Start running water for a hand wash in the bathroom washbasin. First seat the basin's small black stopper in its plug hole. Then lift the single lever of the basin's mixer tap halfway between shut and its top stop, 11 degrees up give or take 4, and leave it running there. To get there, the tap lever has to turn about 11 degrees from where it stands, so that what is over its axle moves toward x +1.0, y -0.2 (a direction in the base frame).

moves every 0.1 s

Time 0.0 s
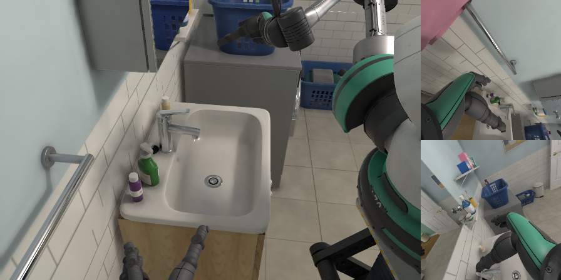C539 R516590452423548542548502588096t515488623i521606624m504606625r487607622l472604602e598562469 L485618325498504600593464503096t515512623i521394624m504394625r487393622l472396602e571667273

hold
Rm500498500
Ri498500500m500481499r500489501l500498501
Ri496500500m500456485r500458494l502476507
Ri495500500m502444462r502436467l506446496
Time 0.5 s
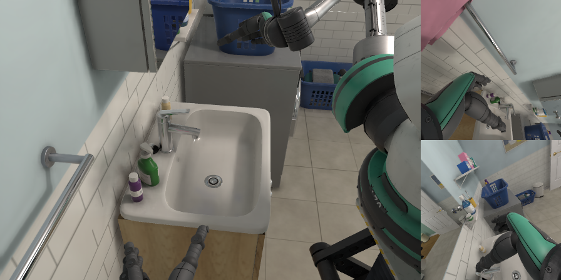C539 R516590452423548542548502588086t515488623i518605624m504573618r487578620l473590608e598562469 L485618325498504600593464503096t515512623i521394624m504394625r487393622l472396602e571667273

Rm502458456r503448447l507438468
Ri498500500m502482468r502476456l504462454
Rm501496486l502488462
Rm500499494l500500484
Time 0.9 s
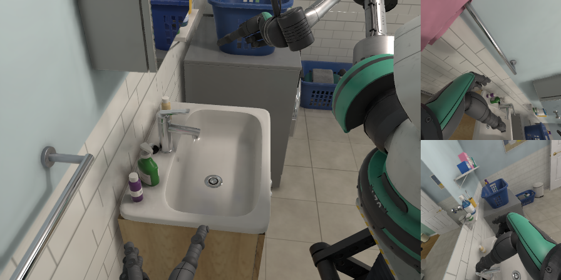C539 R516590452423548542548502588071t515488623i516605624m506544578r490540571l478539563e598562469 L485618325498504600593464503096t515512623i521394624m504394625r487393622l472396602e571667273

Ri500499500m500500496r500501495l501500494
R501500504498501500500t500506501i499494501m500500497e505500499
R501499509494502499500t500511501i499489501e512499498
R502501515488504498500t500512501i500485501e518500498
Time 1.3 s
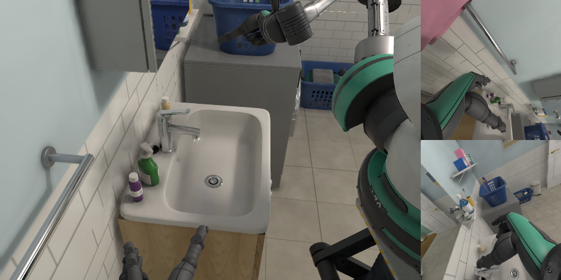C539 R516590455424551540550507586059t515496624i515596625m506544575r490540566l479539559e600562469 L485618325498504600593464503096t515512623i521394624m504394625r487393622l472396602e571667273

R502504521483505498500t500513500i500486500e523503498
R500511523477504498500t500513500i500487500e523507500
R498519522472503499500t500513500i500488500e516518509
R495527515470503500500t500513500i500487500e507527517
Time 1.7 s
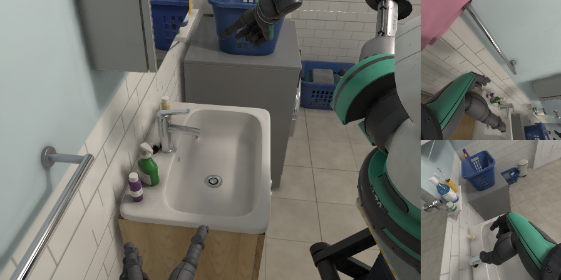C539 R516597463427565523556536575035t515511624i515579625m506544575r490540566l479539559e609566470 L485618325498504600593464503096t515512623i521394624m504394625r487393622l472396602e571667273

R491534507470502501500t500512500i500488500
R488537498470502502500t500510500i500495500
R487538490470503504500t500504500
R487538483470505505500t500509498i501487497m500500498r500500499l500501499
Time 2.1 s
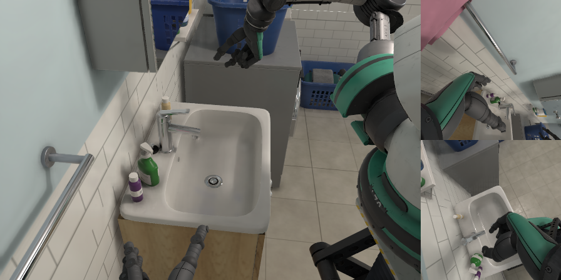C539 R511614460424565495556568547021t515522624i515572625m506544574r490540566l479539559e609578477 L485618325498504600593464503096t515512623i521394624m504394625r487393622l472396602e571667273

R488536479470506505500t499500500i500497500m500500499r500500499l500500501
R488533476471508505500t500505499i500495499l500500501
R489529474471510505500t502519495i502485495m500500498r500500498l500500499
R489526473471512504500t500500501i499503501m500500501r500500501l501500500
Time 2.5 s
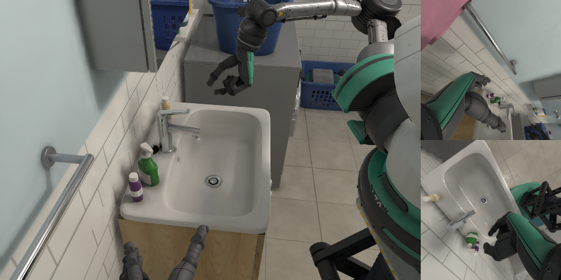C539 R505627449418553480554584505001t516534622i516558622m506544572r490540565l479539559e610585479 L485618325498504600593464503096t515512623i521394624m504394625r487393622l472396602e571667273

R490522474472513503500i499507502r500500501l501500500
R490518474472513503500t499489503l500500501
R491514475473514503500
R490511477473515502500
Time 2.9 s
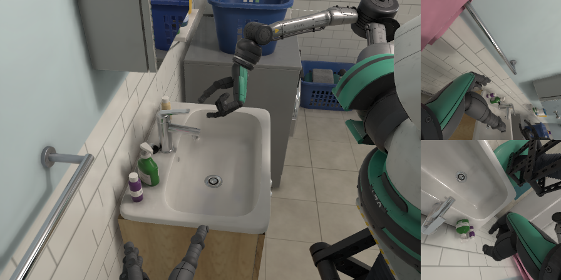C539 R500634438411541479546579459016t515525625i515569625m506544574r490540566l478539560e610588480 L485618325498504600593464503096t515512623i521394624m504394625r487393622l472396602e571667273

R489509479473515501500
R489507481473516500500
R489504484474517499500
R488503486474517499500
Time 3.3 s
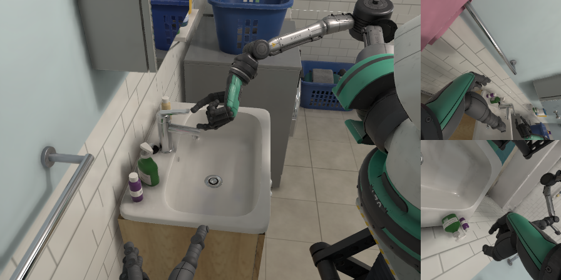C539 R495636431407534488530553421017t515524625i515569625m506544574r490540566l478539560e608590481 L485618325498504600593464503096t515512623i521394624m504394625r487393622l472396602e571667273

R487502489474517499500
R486501492475517499500
R486501495476517499500
R486502497476518498500
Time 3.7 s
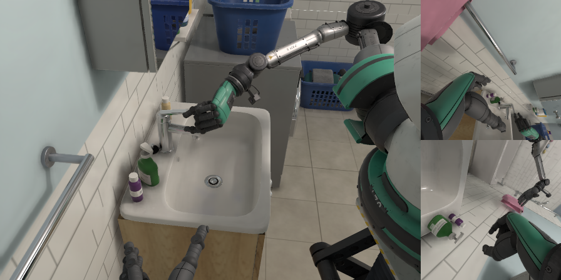C539 R488637429406534500507519402017t515524625i515569625m506544574r490540566l478539560e606594482 L485618325498504600593464503096t515512623i521394624m504394625r487393622l472396602e571667273

R485502500476519498500
R484503503476520498500
R484504506477520498500
R484505509477521497500
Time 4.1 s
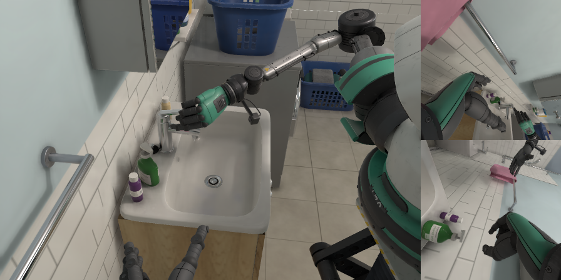C539 R481639431410541515476483404017t515524625i515569625m506544574r490540566l478539560e602600484 L485618325498504600593464503096t515512623i521394624m504394625r487393622l472396602e571667273

R484507511477522497500e487510502
R485509513478522498500
R485511514480522498500
R486513516481523497500
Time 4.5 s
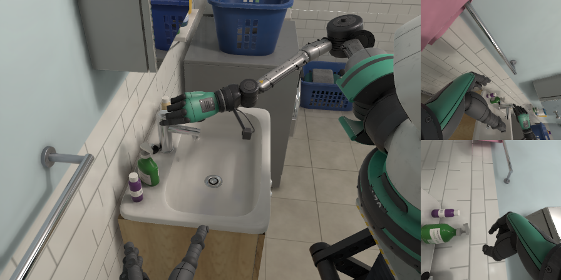C539 R475644438420552529446457428017t515524625i515569625m506544574r490540566l478539560e596604485 L485618325498504600593464503096t515512623i521394624m504394625r487393622l472396602e571667273

R487516518481524497500
R489519518482525497500
R490520517484526496500
R492522516485527496500
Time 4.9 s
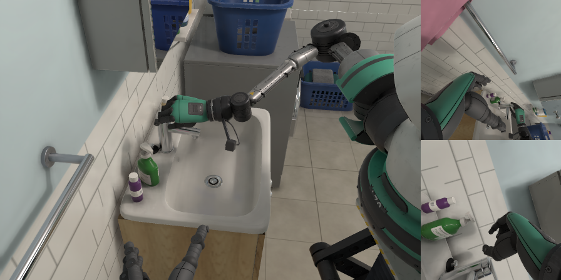C539 R471654446437566541423446467017t515524625i515569625m506544574r490540566l478539560e586607484 L485618325498504600593464503096t515512623i521394624m504394625r487393622l472396602e571667273

R494524515486528496500
R496524512489528495500
R498522508491526495500
R500519503493524495500
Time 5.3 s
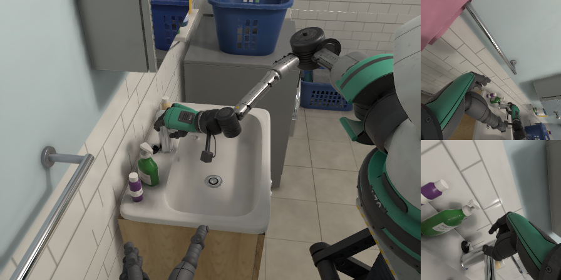C539 R471665452460577550414450510017t515524625i515569625m506544574r490540566l478539560e572612482 L485618325498504600593464503096t515512623i521394624m504394625r487393622l472396602e571667273

R502516499495521495500
R503512497497517495500
R503509496499513496500
R503506496499510497500
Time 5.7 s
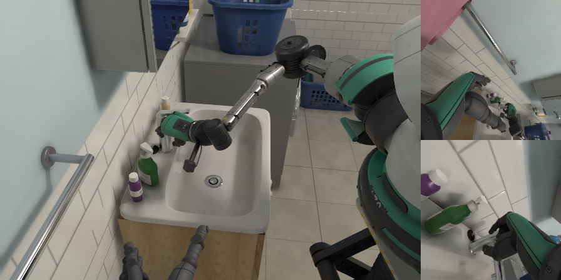C539 R472670451477581554416456530017t515524625i515569625m506544574r490540566l478539560e561616477 L485618325498504600593464503096t515512623i521394624m504394625r487393622l472396602e571667273

R502504496500507498500e487501493
R501501498500504498500
hold
R501500500
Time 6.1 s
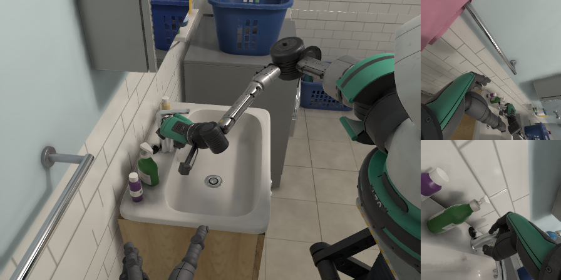C539 R473671450483582555417458536017t515524625i515569625m506544574r490540566l478539560e557616475 L485618325498504600593464503096t515512623i521394624m504394625r487393622l472396602e571667273

R500500500
Rt500503500i500499500
R498501501500499499500t500504500i500498500
R495503503500498497500t501511498i501491498m500500499r500500499l501500499
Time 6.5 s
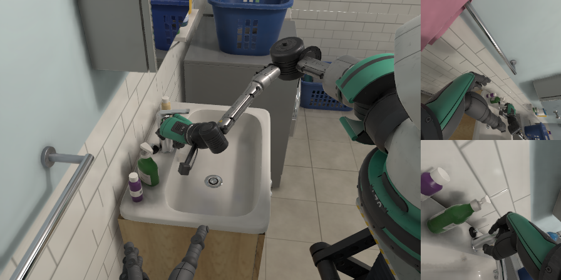C539 R473671450483582555416459536013t515527625i515568625m506544574r490540566l478539560e557616475 L485618325498504600593464503096t515512623i521394624m504394625r487393622l472396602e571667273

R490507506500496495500t500502500i500497500m499500500r500499500l501500500
R486510507500494493500t500506499i500494499m500500499r500500499l500500499
R484512509500494491500t499496501i499502501m500500501r500500501l500500501
R483512509500493491500
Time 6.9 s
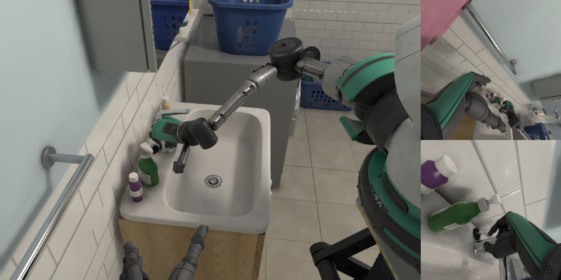C539 R466676453489584553409470528007t515531624i515564625m506543574r490540566l479539560e556617474 L485618325498504600593464503096t515512623i521394624m504394625r487393622l472396602e571667273

R484512509501493491500m500500501
R486511510502494492500i500501500
R487510510502495493500
R488510510503496494500r500500499
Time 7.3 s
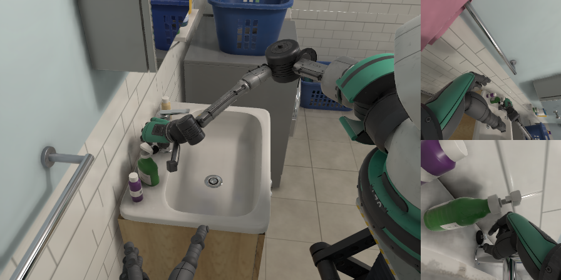C539 R460681458494583555404481520011t515528625i515565625m506543574r490540567l479539560e554617473 L485618325498504600593464503096t515512623i521394624m504394625r487393622l472396602e571667273

R489509509503496495500l500500499
R492507507502497496500
R495504504502498497500
R498501502501499499500
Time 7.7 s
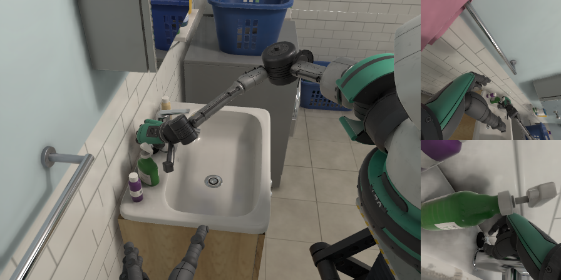C539 R457684460497582557402485516011t514528625i515565625m506543574r490540566l478539559e551618471 L485618325498504600593464503096t515512623i521394624m504394625r487393622l472396602e571667273

hold
hold
R501500500
R499503503501501500500
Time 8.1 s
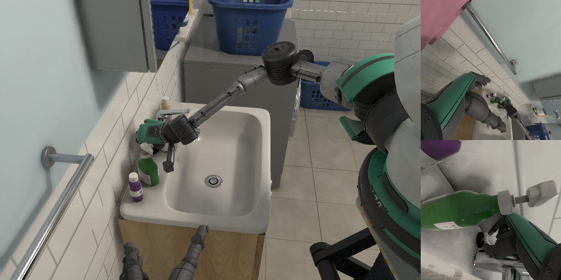C539 R457684461497582557402485516011t514528625i515565625m506543574r490540566l478539559e551618471 L485618325498504600593464503096t515512623i521394624m504394625r487393622l472396602e571667273

R498505505502502499500
R497506506503502499500
R497506507503502499500
R498506507503502499500
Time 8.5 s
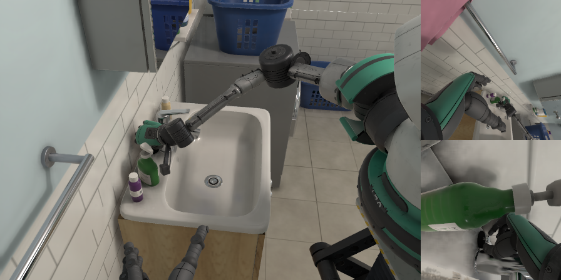C539 R456687464500579561403486518011t514528625i515565625m506543574r490540566l478539559e549619469 L485618325498504600593464503096t515512623i521394624m504394625r487393622l472396602e571667273

R498505506
R498503503501501500500
hold
hold
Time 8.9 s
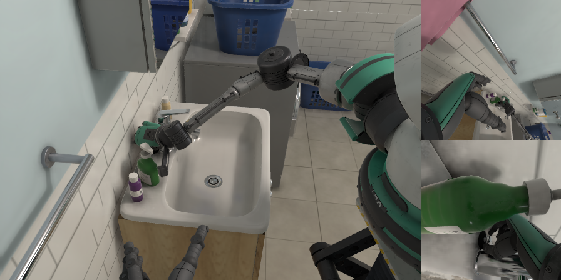C539 R456688465501578562403486519011t515528625i515565625m506543574r490540566l478539559e548620468 L485618325498504600593464503096t515512623i521394624m504394625r487393622l472396602e571667273

Rt500504500i500497500
Rt500506500i500495500
Rt500506500
Rt500501500
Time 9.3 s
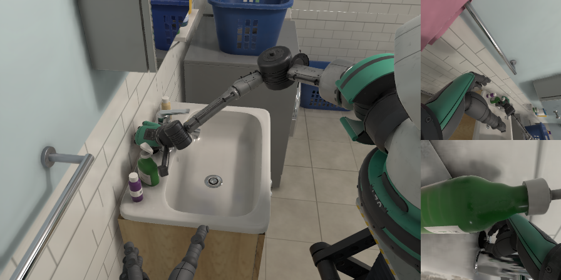C539 R456688465501578562403486519006t515532625i515563626m506543574r490540566l478539559e548620468 L485618325498504600593464503096t515512623i521394624m504394625r487393622l472396602e571667273

Rt501508497i501492497m500500499
Rt502516494i503484494m500500497r500500497l501500498
Rt503523492i504479492
Rm500500497r500500497l501501497
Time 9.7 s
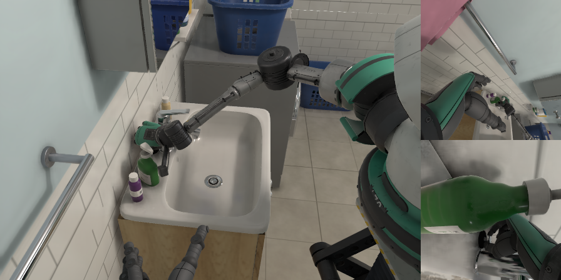C539 R456688465501578562403486519004t515533624i517561625m506544572r490540563l479539557e548620468 L485618325498504600593464503096t515512623i521394624m504394625r487393622l472396602e571667273

Rm500500497r500500497
Rm500500497l501500498
Rm500500497r500500497l500500498
R501499500
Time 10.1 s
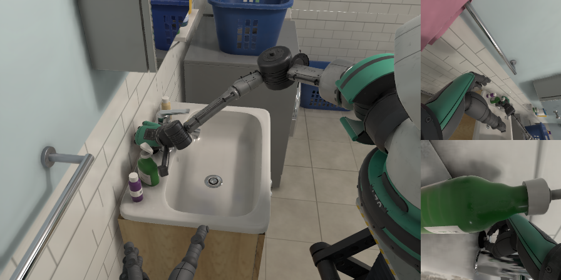C539 R456688465501578562403486519004t515533624i517561625m506544569r490540561l479540555e548620468 L485618325498504600593464503096t515512623i521394624m504394625r487393622l472396602e571667273

R501494498m500500497r500501497l500500498
R502488495499499501500
R505483489496498502500m500500497r500501498l500501498
R511482483493498503500e510489510
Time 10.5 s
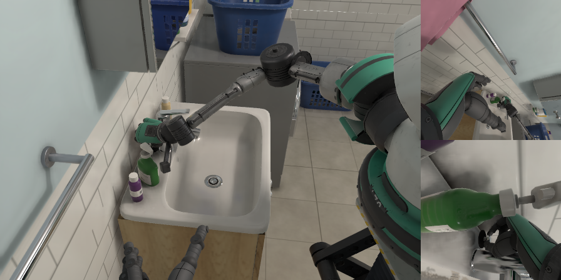C539 R457683461498581559403485518004t515533624i517561625m506544565r490541558l479540553e550619470 L485618325498504600593464503096t515512623i521394624m504394625r487393622l472396602e571667273

R521483479492502505500m500501498r500501498l500501498
R530487478493506506500
R539494480496509505500
R546503484499511503500t503520492m500501499r499502499l500501499
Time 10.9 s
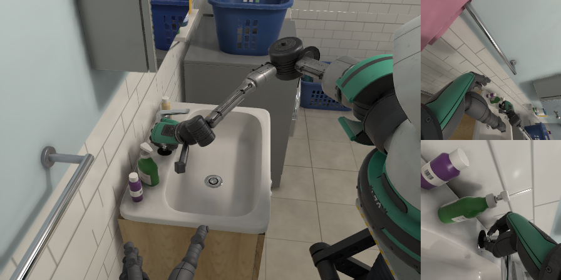C539 R471679452496585552406479528004t515533624i517561625m506545564r490542556l478541551e556616474 L485618325498504600593464503096t515512623i521394624m504394625r487393622l472396602e571667273

R548512490502511500500
R546519496503510497500
R544525500503509495500
R543528504504509494500e502506500
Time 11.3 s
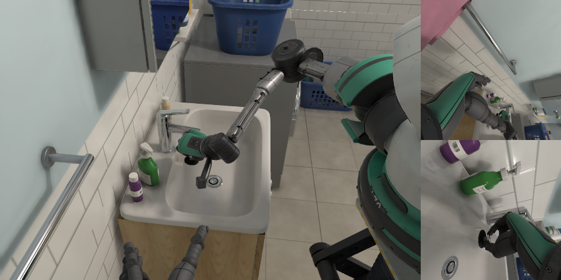C539 R492687451507583556410481540005t515534624i517562625m506546563r490543556l478542550e559619476 L485618325498504600593464503096t515512623i521394624m504394625r487393622l472396602e571667273

R537532511504509494500e501506499
R529535517503509495500e501509498
R521538522502509496500e500509498
R513537523502507496500
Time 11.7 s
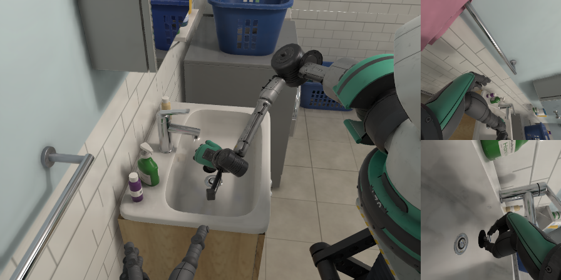C539 R504703459520579557415485551005t515534624i517562625m506546563r490543556l478542550e560622475 L485618325498504600593464503096t515512623i521394624m504394625r487393622l472396602e571667273

R507533517501505497500
R504528509
R502521504500501500500t504520493
R501514501
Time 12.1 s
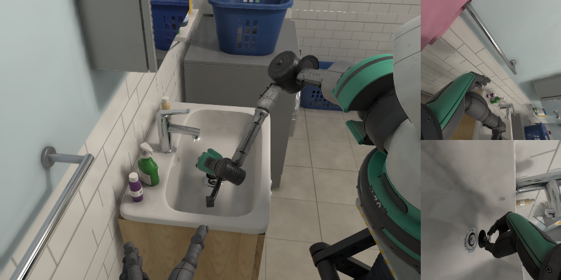C539 R505714463524578557417486554005t516533624i517561625m506546563r490543556l478542550e558626473 L485618325498504600593464503096t515512623i521394624m504394625r487393622l472396602e571667273

R500506499
R500501500
hold
hold
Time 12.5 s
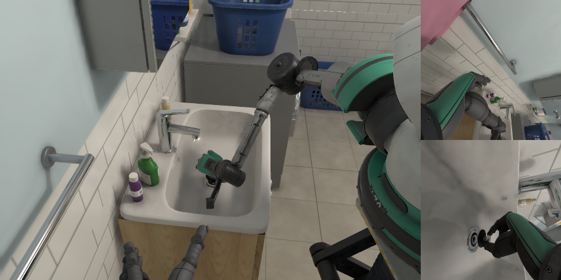C539 R505715463524578557417486554005t517533624i517561625m506546563r490543556l478542550e558627473 L485618325498504600593464503096t515512623i521394624m504394625r487393622l472396602e571667273

hold
R501504499
R502509499
R502511499
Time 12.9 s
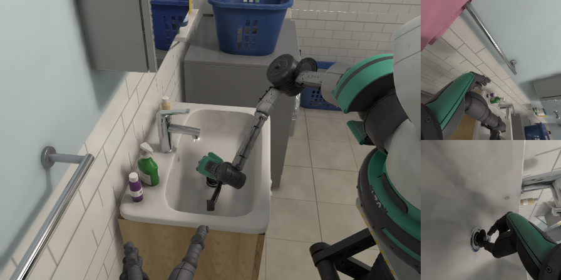C539 R506718462524578557417486554005t517533624i517561625m506546563r490543556l478542550e557628472 L485618325498504600593464503096t515512623i521394624m504394625r487393622l472396602e571667273

R501509499
R501508500
R500508500
R500509500
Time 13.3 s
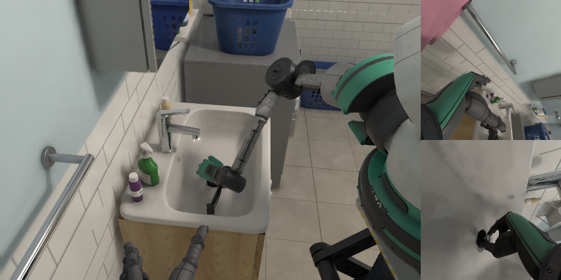C539 R506721462524578557417486554004t516534624i517562625m506546563r490543556l478542550e556630471 L486618325498504600593464503096t515512623i521394624m504394625r487393622l472396602e571667273

R501510500
R502513501
R502515502t503520493
R502514503
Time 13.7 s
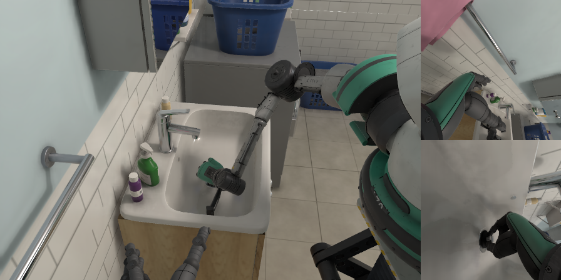C539 R506722461524578558417485554003t510536623i516562626m506546563r490543556l478542550e555631470 L486618324498504600593464503096t515512623i521394624m504394625r487393622l472396602e571667273

hold
R502512504
hold
R502511504
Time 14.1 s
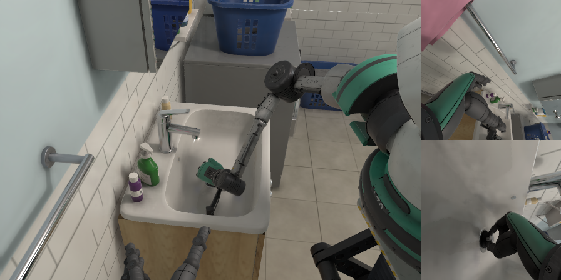C539 R506722461524578558418485555003t510536623i516562626m506546563r490543556l478542550e555632470 L486618324498504600593464503096t515512623i521394624m504394625r487393622l472396602e571667273

R502505504
R502499504t505514496i502484495
R501498504t501505499i500494499
R501498504t498500500i499500500
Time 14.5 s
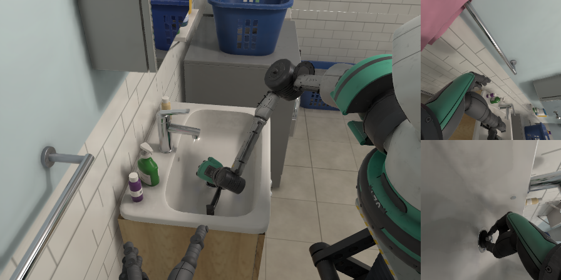C539 R506721462524579557417486554004t512535623i516563626m506546563r490543556l478542550e556631471 L485618325498504600593464503096t515512623i521394624m504394625r487393622l472396602e571667273

Rt498500500i500501500
Rt498499499i500502499
R501500502t499499499i500502499
Rt500494500i500505500m500500502r500499501l500499501
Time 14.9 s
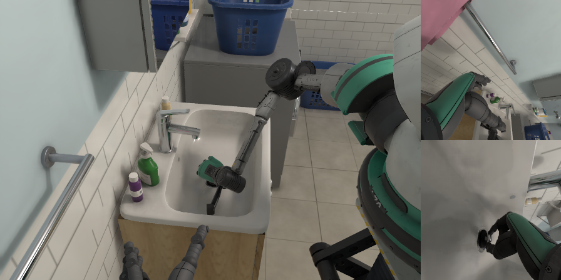C539 R506721462524579557417486554008t510532623i516566625m506546563r490543556l478542550e557630471 L485618325498504600593464503096t515512623i521394624m504394625r487393622l472396602e571667273

Rt502490500i499506500m500499505r500499502l501497503
Rt503491501m500500506r500498506l500499504
Rt503495501m500500506r500499504l501498504
R500500500t503500501i500499500m500499507r500498508l501499507
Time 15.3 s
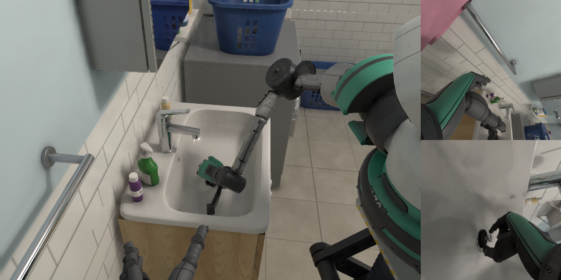C539 R506721462524578557417486554020t513523624i515571625m506545570r490541561l478539555e557630471 L485618325498504600593464503096t515512623i521394624m504394625r487393622l472396602e571667273

Rt503507499i501493499m500499505r500499505l501499505
R500499500t501502500i500498500r500499504
Rt501506499i500495499r500500501
Rt500498501i499502501m500500501r500500501
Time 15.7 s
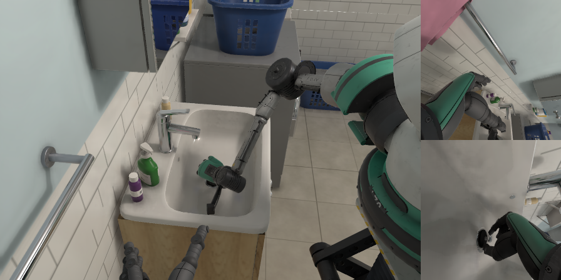C539 R506721462524578557417486554013t515527624i515567625m507544574r490540565l479539559e557630471 L485618325498504600593464503096t515512623i521394624m504394625r487393622l472396602e571667273

Ri500501500
hold
R500499500t500497500i500502500
R500494499t501492500i500508500e498495501
